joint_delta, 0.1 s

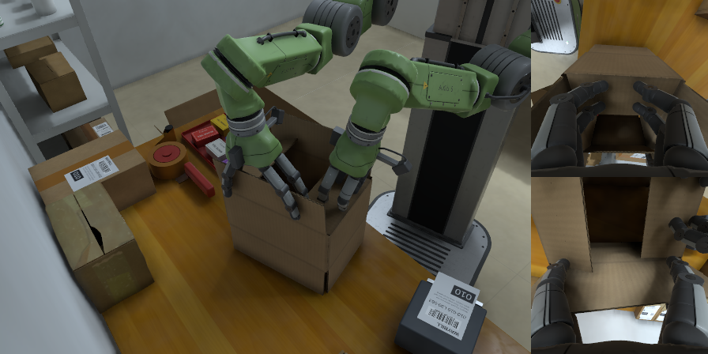R joints -3 40 39 29 61 -139 -36, 659 -140 985, -1 13 -99, -8 99 13, 126, tips 19 -78 145, 18 74 147, -18 75 147, -18 -74 147. L joints -22 14 56 45 65 -140 -96, 555 -40 962, 3 -20 -98, 100 7 1, 33, tips 19 26 145, 18 -23 144, -18 -29 147, -18 29 147. Torso joints 712. Base. Camera 1058 218 1536, -55 -48 -69, -61 79 -7

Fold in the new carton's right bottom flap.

R471500470520429520498492t500514504i500500500m500500500r500500500 L503499495499504505495510t500503501i500494502m500500500 T496 B500500500
